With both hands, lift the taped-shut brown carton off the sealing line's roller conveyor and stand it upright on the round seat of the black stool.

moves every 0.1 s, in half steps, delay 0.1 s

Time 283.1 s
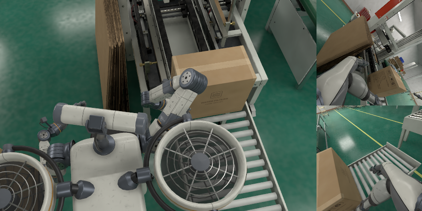C560 R520822436525573564580522444096t515488623i521606624m504606625r487607622l472604602e529736408 L403838433598502520520481404096t515512623i521394624m504394625r487393622l472396602e377837334

hold
R495490506498498503500e513502490 L509494502
R488476516497496508500e530506478 L521486506500502500500
R479452534493492515500e540502458 L541472512498504499500
R468424551487486523500e537494445 L564456519498506499500
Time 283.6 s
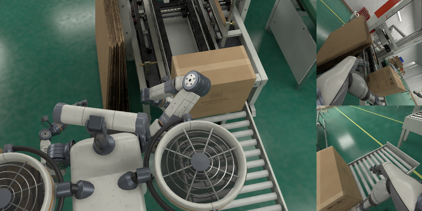C560 R517816439519576562580525446096t515488623i521606624m504606625r487607622l472604602e534737404 L408834434598502519518481404096t515512623i521394624m504394625r487393622l472396602e377838335

R468404561485480529500 L578444523498508499500
R474396563490476530500 L584440522497510498500
R492392562495472529500e534514463 L586440523497510498500
R515392559500466526500e540534471 L587440524498508499500
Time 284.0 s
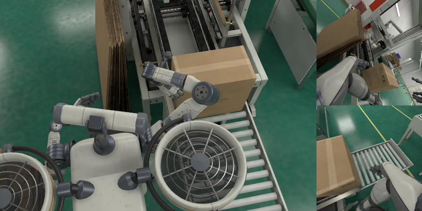C560 R511797451495582557582536455096t515488623i521606624m504606625r487607622l472604602e539736395 L423823438599501512512479403096t515512623i521394624m504394625r487393622l472396602e375839342

R546398555508464522500e549552470 L589438526498508499500
R575412550519464515500e551560464 L587440524497508498500
R600432544528464509500e555578459 L587440524497508498500
R619452536538468504500e554608466 L588440523497508498500
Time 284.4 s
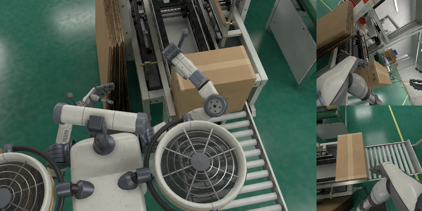C560 R521775462467574558584551482096t515488623i521606624m504606625r487607622l472604602e549745388 L443810444600499506505477403096t515512623i521394624m504394625r487393622l472396602e380841358

R626470529541474499500e543636483 L587440524497508498500e529484590
R625484528542480495500 L587438524498510499500e507468596
R623496527545484491500 L586440523498510499500e503454598
R626502527547488491500e487634523 L587438524497508498500e508446597
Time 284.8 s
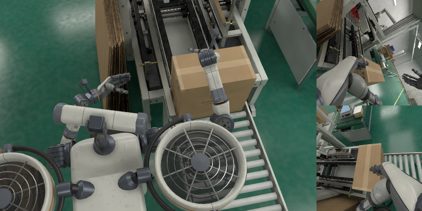C560 R550768470453552572584550519096t515488623i521606624m504606625r487607622l472604602e558781386 L464795449600498497497476403096t515512623i521394624m504394625r487393622l472396602e386834383

R630510528549494490500 L589440526497508498500e513436594
R634514530548498487500 L587440524497508498500e518428587
R636514534551502484500 L587438524497508498500e524418584
R632514539549508482500 L587440524497508498500e534416574
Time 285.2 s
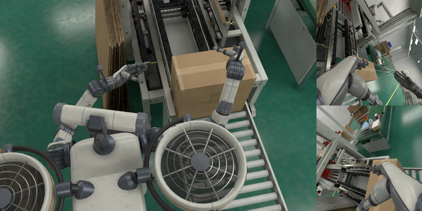C560 R575768477452530582586536537096t515488623i521606624m504606625r487607622l472604602e555796388 L481783454600497492491474404096t515512623i521394624m504394625r487393622l472396602e389823398

R629506542546516480500 L587440524497508498500e549420561
R623494544539522479500 L584440525497508498500e554414552
R609482536527528481500 L577448522498508499500e544412541
R585472520515530484500 L559464518498506499500e532428527
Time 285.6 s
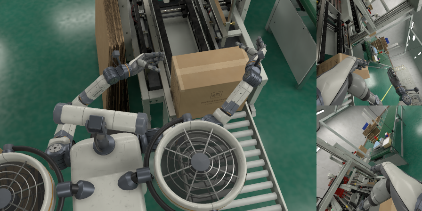C560 R604767488466507594594510533096t515488623i521606624m504606625r487607622l472604602e553795394 L502770460599496484484472405096t515512623i521394624m504394625r487393622l472396602e400800414

R571464512509530485500 L549474515498506499500e528442516
R559464505504526488500 L540482513498506499500e527454511
R546470500500522490500 L531490512498504499500e524468506
R528478496499514494500 L517496508e513482503
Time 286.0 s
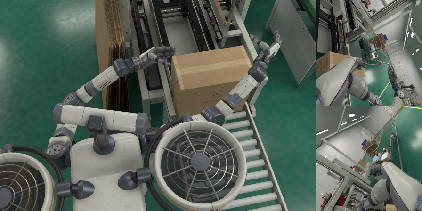C560 R616760490482505598598502518096t515488623i521606624m504606625r487607622l472604602e553788398 L511766462598495480480472406096t515512623i521394624m504394625r487393622l472396602e405791417

L505500504
L502500501500500500500
R502500501
hold
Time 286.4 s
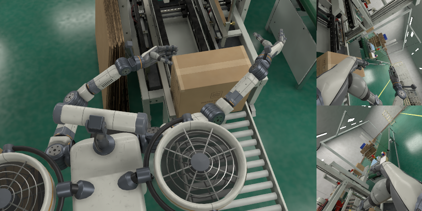C560 R619758489486505599599500514096t515488623i521606624m504606625r487607622l472604602e553784399 L512765463598495480479471407096t515512623i521394624m504394625r487393622l472396602e407789417

hold
hold
R500504500 L500502500
R500510500e501510498 L500508500e498508499
R500516500e500518500 L500518500e500518500
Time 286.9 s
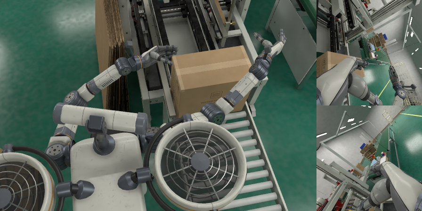C560 R619759489486505599599500514096t515488623i521606624m504606625r487607622l472604602e553785399 L512766463598495480479471407096t515512623i521394624m504394625r487393622l472396602e407790417

R500524500e500526500 L499524502e500526500
R501530498e500532500 L500530500e500532500
R501538498e500538500 L500538500e500538500
R500546500e501546498 L500546500e498544499
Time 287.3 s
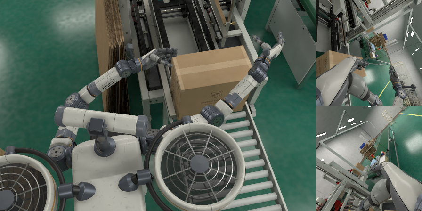C560 R619765489486505599599500514096t515488623i521606624m504606625r487607622l472604602e553792399 L512772463598495480479471407096t515512623i521394624m504394625r487393622l472396602e407797417

R499552502e500550497 L500552500e498550499
R500554500e501552496 L500556500e498552499
R500550500e500548497 L500550500e498548499
R500544500e500544500 L500544500e500544500
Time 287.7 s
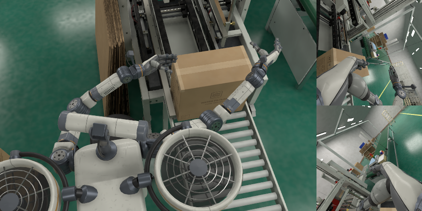C560 R619776489486505599599500514096t515488623i521606624m504606625r487607622l472604602e553803399 L512783463598495480479471407096t515512623i521394624m504394625r487393622l472396602e406807417

R500542500e500544500 L500540500e500542500
R500546500e500546500 L500544500e500544500
R500546500e500546500 L500546500e500546500
R500546500e500546500 L500546500e500546500
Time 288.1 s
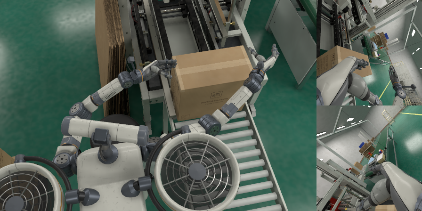C560 R619785489486505599599500514096t515488623i521606624m504606625r487607622l472604602e553810399 L512792463598495480479471407096t515512623i521394624m504394625r487393622l472396602e406815417

R500544500e500546500 L500544500e500546500
R500546500e500546500 L500546500e500546500
R500546500e500546500 L500546500e500546500
R500546500e500546500 L500546500e500546500
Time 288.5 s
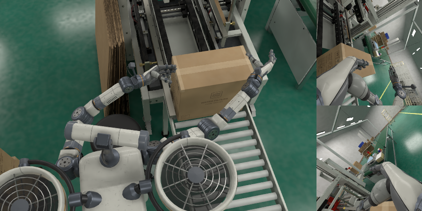C560 R619796489486505599599500514096t515488623i521606624m504606625r487607622l472604602e553823399 L512803463598495480479471407096t515512623i521394624m504394625r487393622l472396602e406827417

R500544500e500546500 L500544500e500544500
R500546500e500546500 L500546500e500544500
R500544500e501546498 L500544500e500544500
R500544500e501546498 L500544500e500544500
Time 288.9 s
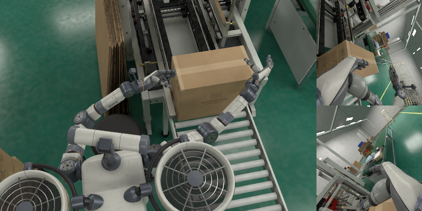C560 R619806489486505599599500514096t515488623i521606624m504606625r487607622l472604602e553833399 L512813463598495480479471407096t515512623i521394624m504394625r487393622l472396602e406837417

R500544500e500546500 L500544500e500544500
R500546500e500546500 L500546500e500546500
R500548500e500548500 L500546500e500548500
R500544500e500546500 L500544500e500546500
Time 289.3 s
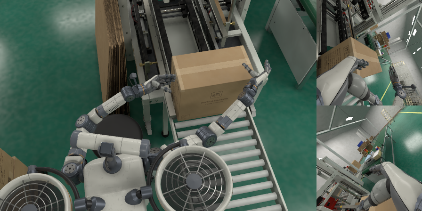C560 R619816489486505599599500514096t515488623i521606624m504606625r487607622l472604602e553843399 L512823463598495480479471407096t515512623i521394624m504394625r487393622l472396602e406847417

R499544502e500544500 L500544500e500544500
R500544500e500544500 L500544500e500544500
R501544498e500544500 L500544500e500544500
R500544500e500546500 L500544500e500544500
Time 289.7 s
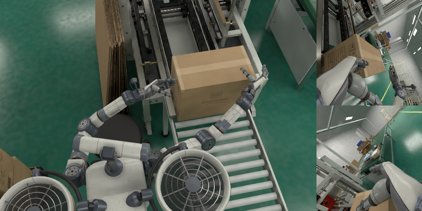C560 R619824489486505599599500514096t515488623i521606624m504606625r487607622l472604602e553850399 L512831463598495480479471407096t515512623i521394624m504394625r487393622l472396602e406854417

R499540502e500542500 L500540500e500542500
R500534500e500538503 L500534500e502538501
R501526498e499532504 L500526500e502530501
R500518500e499520502 L500518500
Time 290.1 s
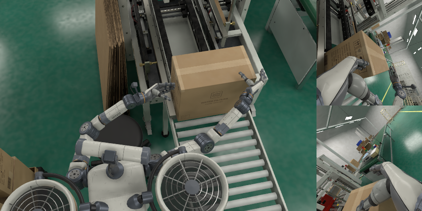C560 R619834489486505599599500514096t515488623i521606624m504606625r487607622l472604602e553861399 L512841463598495480479471407096t515512623i521394624m504394625r487393622l472396602e407865417

R499510502e499510502 L500512500
hold
hold
hold
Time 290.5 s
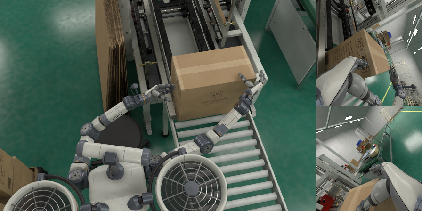C560 R619836489486505599599500514096t515488623i521606624m504606625r487607622l472604602e552862399 L512843463598495480479471407096t515512623i521394624m504394625r487393622l472396602e407866417

R498504503 L504500501
R491508508 L510500503e504488501
R484510511498502499500 L516498505e509480502
R479512511 L519500507e514480501
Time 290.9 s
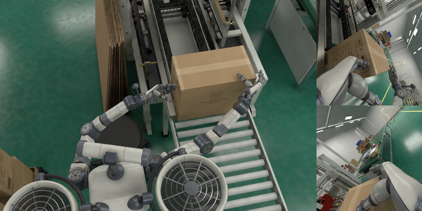C560 R617837490486505599599500514096t515488623i521606624m504606625r487607622l472604602e552863399 L514843463598495480479471407096t515512623i521394624m504394625r487393622l472396602e407865418

R477514507 L521500506e516484499
R478514503 L518500503e513484500
R482512497 L512500497e503486500
R486510489500498503500l499496503 L514500485501502498500e502488501
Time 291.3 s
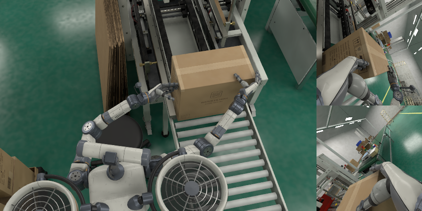C560 R613839491488506599599498513096t516488623i521606624m504608625r488610620l473609599e553869396 L517843465598495481480471406096t515512623i521394624m504395625r487393622l472396602e410860418

R492508478r500496502l499494504 L515500471501506498500e494490501
R496508469499496504500r500493502 L516498459501508498500m500497501e492486501
R500506454m500495501r500491503 L517498445502510497500
R501506443499498504500t497499499m500494501r499490503l498491505 L518498431501512496500m501495501e486482502
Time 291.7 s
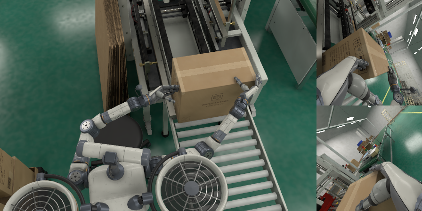C560 R614839483486505599599498515096t517489623i521606624m504611625r488612619l472609599e554873392 L518843459598495480479472406096t515512623i521394624m503397625r487393622l472396602e407858418

R503504427499498504500t497499499m500493501r499489504l498490506 L520500415501514496500m501494501
R506504416t496498499m499492501r499488504l498491506e498526486 L522500406501514496500e493494499
R506504414498498506500m500491501r500487504l499487507e494528475 L522500403501516496500m502493500e497488500
R504504410499498504500m500491501r500487504l499488507e497528475 L522500403501518496500m502492500e500486500
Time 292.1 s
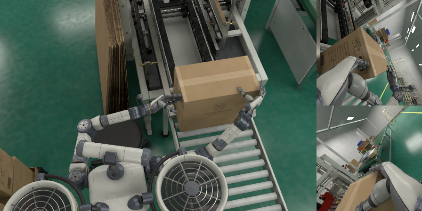C560 R617839465485505599599498515096t516487623i521606624m504610625r487611620l471608600e553879386 L520843442597494474474472408096t515512623i521394624m503396626r487393622l472396602e404857418

R504504407499496504500m500491501r500487504l499489506e497522488 L521500400501518496500m502492500e506490499
R504502410t496499499m500490501r500486504l499489506e498514483 L522498403502518494500m502491500e511498499
R502502416499496504500m500490501r501486504l499488506 L521498410502520494500e518508499
R499502423t496500500m500490502r501486504 L519498416501520496500m502490499e522524497
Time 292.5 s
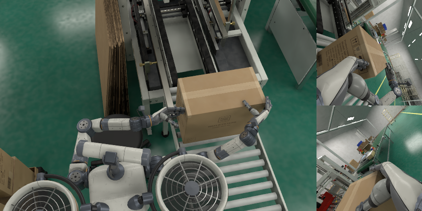C560 R621840445484506599599497516096t516487622i521606624m504609625r487609621l472606601e553882382 L523844423594493467466473410096t515512623i521394624m504396626r487393622l472396602e404857418

R497500432499494507500t496501500m500489501 L517498425501520496500e520520497
R494500442t495502500m500489501r501486503 L515498438502520494500m502489498
R493500457501494506500t496503500r501486503l499490505 L514500453502522494500
R493498469m500489501 L510498465501520496500
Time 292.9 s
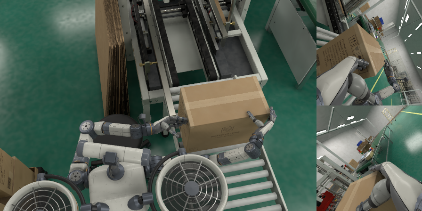C560 R624840432483506598598498518096t515488623i521606624m504608625r487607621l472605602e555880380 L524844411590492458457473414096t515512623i521394624m504395626r487393622l472396602e406861418

R497492485t496503500m500489501l498490505 L506498476501518496500m501490498
R502486494499496504500r501487503 L499498484
R505480496500496503500t497503501 L491498493502510497500i501502501
R509474489502496501500t499502501m501493501r501491502l499492503 L482500501501506498500
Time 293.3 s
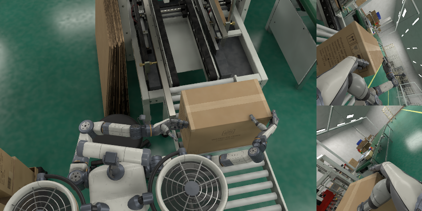C560 R626839429481506598598500519096t512491623i521606624m503602626r487601623l469599605e556876379 L523843408587491452452474416096t515512623i521394624m505388624r487393622l472396602e405860418

R508476466502496501500t502499501m501496501r501494501l501496501 L473502519502500501500m500497500
R509488449499496502500t503497500m501501500r501498500l499501499 L470502535505496504500m499505501
R506518446492496501500t502497499m500507499r501499500l501510495 L478506554508490506500i499500500m499508501
R498546453483494499500m500508499r500505499l501512494 L487510566511484509500m499507501e484474501
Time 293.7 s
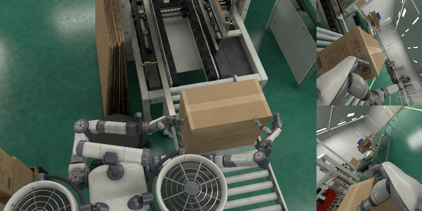C560 R628837421478507597598500522096t514489623i521606624m505599626r488597624l470593608e558870378 L518844413589494454454475415096t515512623i522395624m505389625r487393622l472396602e400857418

R492576468474490498500r500508498 L494514574513482510500e493474499
R487600480467488497500r500507498 L497514576515480509500e500486500
R487614487460488497500l500504498 L498516577515478509500e503490500
R487616490460488497500e493538464 L498516574515478509500
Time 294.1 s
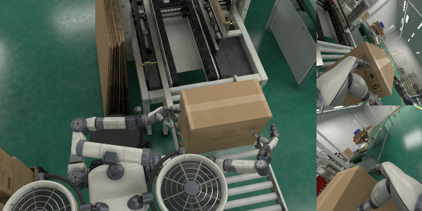C560 R626859414471532590596504529096t514488623i521606624m504606625r488606622l472602603e558873375 L516848432595506469470482406096t515512623i521395624m504393625r487393622l472396602e398852418

R489614491460488497500t501499500e490534457 L498514574515480509500
R490616490458488495500 L498514574515480509500
R491618495458488495500 L502514570514480508500
R493618499457488497500 L505514562511484509500
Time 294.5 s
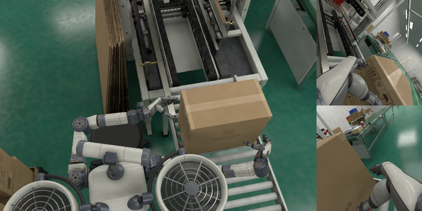C560 R623885412465558573593511535096t515487623i521606624m504606625r488606622l472605602e556880367 L516851448598515484485492401096t515512623i521395624m504394625r487393622l472396602e400852418

R498612503457488497500e497506485 L512510547506488505500
R500604503460488497500e501494476 L517504533503494502500
R499576502470492497500e504490475 L515502519502498501500
R500550500480496497500e502490481 L510500513
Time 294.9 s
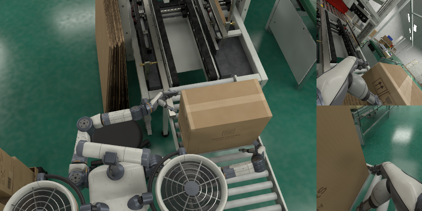C560 R623908412462577550590519539096t515487623i521606624m504606625r488606622l472605602e556880363 L519853457598518490491495401096t515512623i521395624m504394625r487393622l472396602e406851418

R500522500491498498500e502494491
R500506500e501498496 L502500501
R500498500500500500500
hold
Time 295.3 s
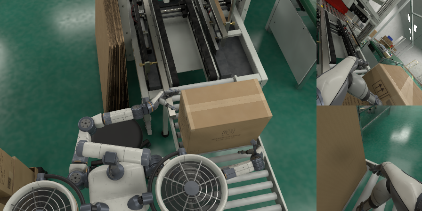C560 R622911412462580547590520539096t515487623i521606624m504606625r488606622l472605602e556879362 L520853457598518490491495401096t515512623i521395624m504394625r487393622l472396602e406850418

hold
Ri500501500
Rt500495498i500507497m500504498r499502499
Rt497487494i500513493m500511494r499508496l499503498
Rt499481488i500520487m500517489r500512493l499509493
Rt500483486i500518485m500516488r500519487l498517486
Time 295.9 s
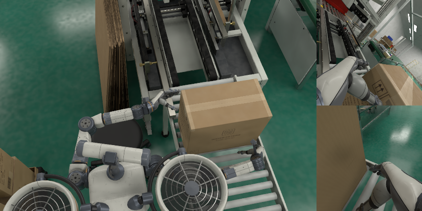C560 R623911412462580547590520539096t515481620i521611622m504611623r487609620l472605602e556879362 L520853457598518490491495401096t515512623i521395624m504394625r487393622l472396602e407850418

Ri500512489m500511491r501513490l498517484
Rt501496495i500506494m500508494r500508493
Rr500505495
Rm500502498l499504495
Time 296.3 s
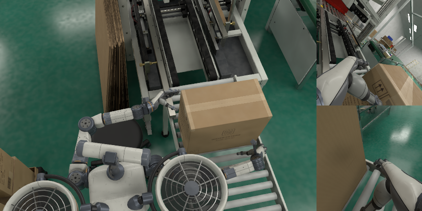C560 R623911412462580547590520539096t515464607i521630608m504629610r488627607l470622587e556879362 L520853457598518490491495401096t515512623i521395624m504394625r487393622l472396602e407850418

R500500503t500505506i500489509m500489509r500494505l501495506
R502500507504502501500t500511509i500492507m500492506r500494506l501497503 L503500500
R507498513509504502500t500510507i500494503m500497501r500494505l501497504 L506500499500498500500
R513498520516508502500t500501501i500495503m500496503r500495504l500498502 L510500497
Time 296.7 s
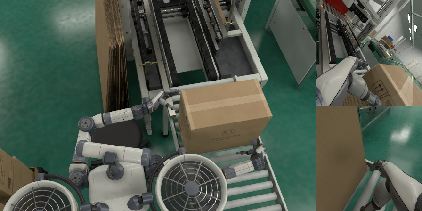C560 R623911413462579549590520538096t515472613i521622614m504622615r488624610l472618592e556878363 L520853457598518490491495401096t515512623i521395624m504394625r487393622l472396602e407851418

R513498525520510503500t500498499r500495503l500498502 L512498497
R512498530520510503500t500499499 L512498497
R507498533518508503500t500502501i500499501r500499501 L512500497500498500500
R500498536514504505500t500504502m500499500 L515500497
